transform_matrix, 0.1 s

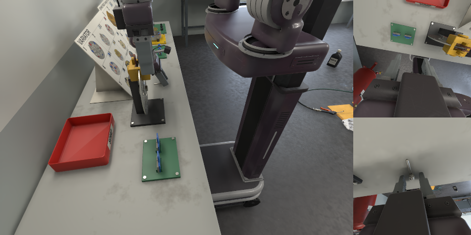R 321 -135 838, -41 0 -91, -1 -100 0, 36. L 361 228 1112, -1 0 -100, 0 -100 0, 56. Base. Camera 330 632 1303, -5 -73 -68, -99 11 -4
right matrix: 0.914 -0.008 -0.405 0.321 -0.009 -1.000 -0.001 -0.135 -0.405 0.004 -0.914 0.838; gripper: 0.036
left matrix: 1.000 -0.001 -0.006 0.361 -0.001 -1.000 -0.002 0.228 -0.006 0.002 -1.000 1.112; gripper: 0.056
base: 0.000 0.000 0.000

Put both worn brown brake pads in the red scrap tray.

right matrix: 0.940 -0.012 -0.341 0.320 -0.011 -1.000 0.006 -0.135 -0.341 -0.002 -0.940 0.839
left matrix: 1.000 0.000 -0.006 0.361 0.000 -1.000 -0.002 0.228 -0.006 0.002 -1.000 1.112
